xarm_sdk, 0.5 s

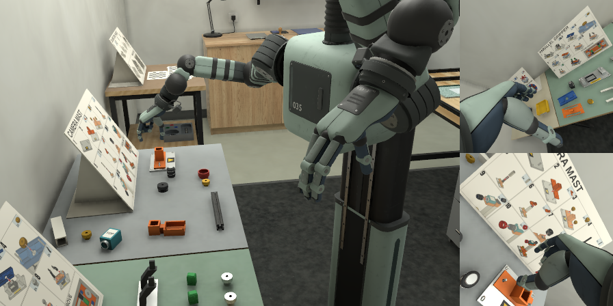R 315 -581 131, -2 -5 -100, 93 -38 -1, 36, tips 13 6 104, 13 74 106, 5 36 63, -8 34 55. L 396 397 442, 0 0 -100, -100 0 0, 81, tips 13 10 103, 18 -89 104, 3 -89 105, -11 -90 102. Base. Camera 750 774 710, -43 -80 -42, -87 49 -3
right.set_servo_cartesian([315.4, -580.7, 131.0, -179.7, 3.0, 68.0])
right.set_gripper_position(383)
right.move_thumb(12.8, 6.0, 104.5)
right.move_index(13.0, 73.8, 105.7)
right.move_middle(4.9, 36.2, 62.8)
right.move_ring(-8.3, 33.9, 55.4)
left.set_servo_cartesian([396.2, 396.7, 441.7, 179.9, 0.0, -90.0])
left.set_gripper_position(850)
left.move_thumb(12.6, 10.3, 103.3)
left.move_index(17.7, -89.0, 104.3)
left.move_middle(3.4, -89.5, 105.3)
left.move_ring(-10.5, -90.1, 102.1)
base.move(0.0, 0.0, 0.0)

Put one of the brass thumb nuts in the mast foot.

right.set_servo_cartesian([393.2, -457.8, 136.2, -175.9, 2.0, 76.0])
right.set_gripper_position(277)
right.move_thumb(12.8, 10.6, 104.5)
right.move_index(13.0, 65.7, 105.5)
right.move_middle(4.9, 36.2, 62.7)
right.move_ring(-8.4, 33.9, 54.7)
left.set_servo_cartesian([396.6, 395.8, 442.0, 179.9, -0.1, -90.0])
